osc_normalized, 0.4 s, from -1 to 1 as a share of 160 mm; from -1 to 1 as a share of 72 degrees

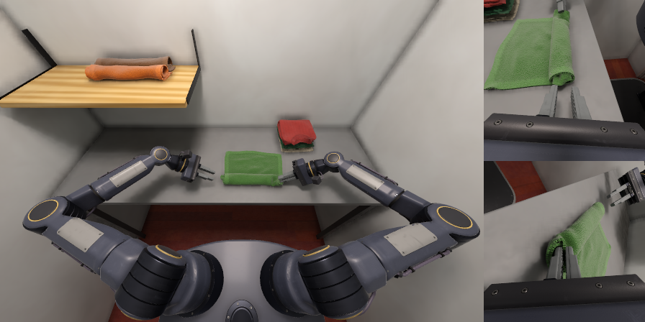R 435 -181 838, 0 83 -56, 38 51 77, 5. L 440 136 859, 0 -80 -60, -99 10 -13, 21. Base. Head 0 52. Camera 48 0 1468, 61 0 -79, 0 -100 0

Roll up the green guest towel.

[0.000, 0.000, 0.000, 0.000, 0.000, 0.000, 1.00, 0.005, -0.024, -0.008, 0.000, -0.333, -0.246, 0.61, 0.000, 0.000, 0.000, 0.000, 0.000]
